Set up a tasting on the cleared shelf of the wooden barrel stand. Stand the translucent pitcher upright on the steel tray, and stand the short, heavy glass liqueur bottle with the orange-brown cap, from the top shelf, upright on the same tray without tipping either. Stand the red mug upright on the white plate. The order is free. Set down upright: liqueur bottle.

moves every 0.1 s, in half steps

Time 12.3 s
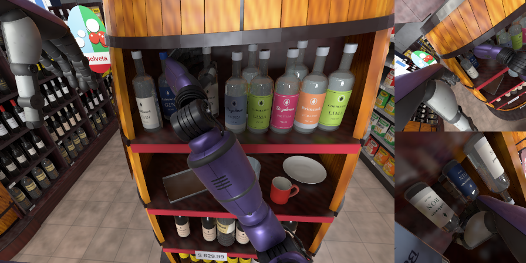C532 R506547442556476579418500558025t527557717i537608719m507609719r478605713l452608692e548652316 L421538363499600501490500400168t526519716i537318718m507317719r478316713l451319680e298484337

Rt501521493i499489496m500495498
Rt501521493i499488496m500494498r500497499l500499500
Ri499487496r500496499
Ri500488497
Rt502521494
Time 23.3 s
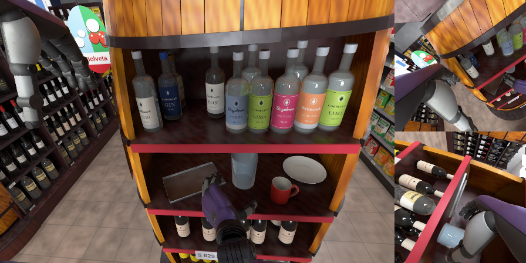C532 R526671393557534575420500560144t527497718i537666719m507667719r478667712l452667687e535683207 L420538363499600500491500400168t526519716i537318718m507317719r478316713l451319680e299484337

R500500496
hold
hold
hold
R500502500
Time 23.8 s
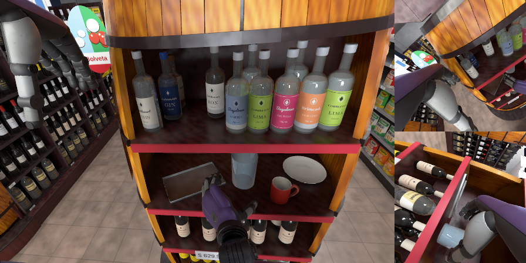C532 R526671393556534576419500559144t527497718i537666719m507667719r478667712l452667687e536683206 L420538362499600501490500400168t526519716i537318718m507317719r478316713l451319680e298484337

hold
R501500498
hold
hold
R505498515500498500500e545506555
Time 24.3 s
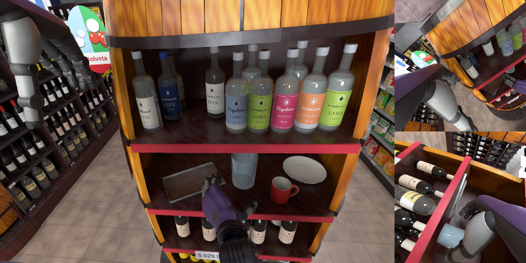C532 R526672393555534576419500559144t527497718i537666719m507667719r478667712l452667687e537683207 L421538362499600500490500400168t526519716i537318718m507317719r478316713l451319680e298484337

R515500533500494500500e584502577
R522502547499492502500e592498590
R523502553499490502500
R521498556502490501500
R521498556502490501500
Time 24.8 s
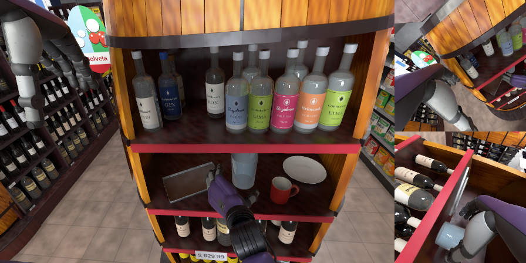C532 R531672408551534579416500554144t527497718i537666719m507667719r478667712l452667687e555682221 L421538362499600501490501400168t526519716i537318718m507317719r478316713l451319680e298484337

R524498556502490501500
R528500556499492502500
R529500554
R530498553502496501500e535486575
R528498546e527486565
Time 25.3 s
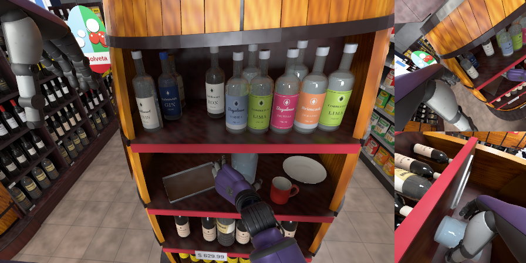C532 R539673423547534581414500550144t527497718i537666719m507667719r478667712l452667687e568678236 L421538363499600501490500400168t526519716i537318718m507317719r478316713l451319680e298484336

R523498538502498501500t500504500i500495500m500496500r500495500l500496502e525486561
R519498529t500505500m500495500r500494500
R515498521i500495500m500495500r500494500l500498501
R505498510t499500500i500499500m500499500
Rt500504500i500497500m500499500
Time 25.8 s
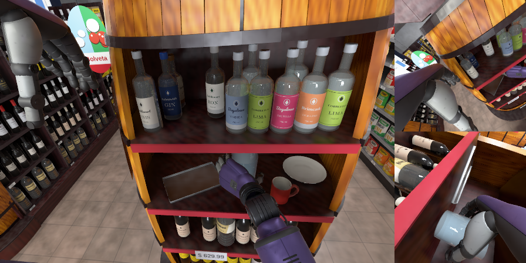C532 R543673430547535581413500550134t526501718i537661719m507662719r479660712l452663689e572676243 L421538363499600501490500400168t526519716i537318718m507317719r478316713l451319680e298484337

R498498496t500509501i500495501m500498500
Rt500514501i499492501m500496500
Rt499500500i499500500m500499500
Rt500494499i500504499m500499500
hold
